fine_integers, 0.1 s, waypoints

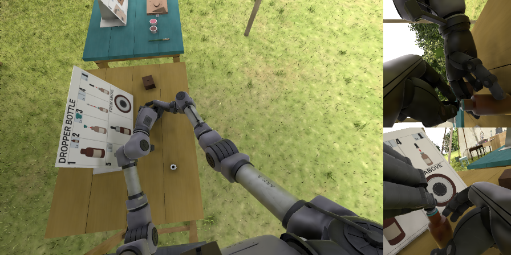R 604 106 40, -27 82 -50, 91 38 14, 55, tips 15 12 124, 24 82 126, 5 82 125, -11 40 66, -27 37 60. L 593 108 103, 77 31 -57, -51 82 -25, 0, tips 14 -37 124, 21 -56 126, 5 -44 68, -12 -41 60, -27 -38 55. Base. Camera 214 -16 747, 35 -10 -93, -28 -96 0
60405,10635,3960,-11472,-18871,-8329,5473,1495,1215,12440,2365,8181,12569,500,8196,12512,-1132,4029,6630,-2701,3747,5954,59334,10805,10286,-7333,20458,416,0,1446,-3691,12435,2117,-5574,12607,500,-4354,6750,-1155,-4144,6006,-2730,-3837,5465,0,0,0

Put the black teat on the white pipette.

60356,10583,3869,-11474,-18869,-8327,5444,1434,1202,12447,2376,8201,12570,500,8230,12514,-1134,4029,6640,-2707,3769,6007,59308,10759,10154,-7328,20462,423,82,1444,-3578,12439,2117,-5680,12603,500,-4353,6775,-1138,-4070,6142,-2726,-3840,5507,-7,-8,-1
